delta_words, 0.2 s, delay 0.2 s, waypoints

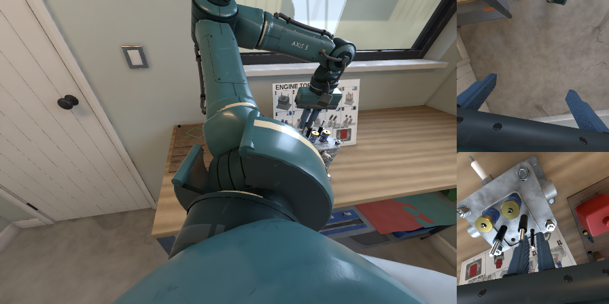R 266 264 463, 2 99 12, -99 0 10, 13. L -459 230 -36, 0 100 0, -22 0 -98, 110. Base. Head -77 40. Camera 455, 0 64 77, 100 0 0

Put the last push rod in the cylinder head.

R up 5 tipaway 1 L right 0 B500500500 E501500
